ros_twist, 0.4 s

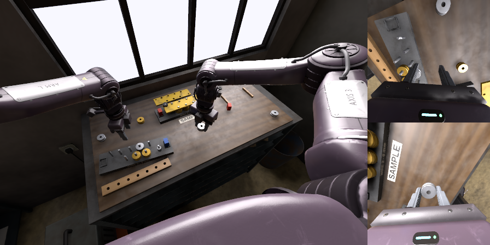R 494 -239 102, 0 0 -100, -84 -55 0, 38. L 571 99 104, 0 0 -100, 95 -30 0, 53. Base. Camera 129 -26 662, 58 -20 -79, -32 -95 0

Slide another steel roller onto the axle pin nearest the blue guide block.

right_twist: {linear: {x: 0.017, y: 0.237, z: 0.001}, angular: {x: 0.01, y: 0.01, z: -0.06}}
right_gripper: {position: 0.028}
left_twist: {linear: {x: 0.074, y: 0.150, z: -0.007}, angular: {x: 0.00, y: 0.00, z: -0.27}}
left_gripper: {position: 0.052}
cmd_vel: {linear: {x: 0.000, y: 0.000}, angular: {z: 0.000}}
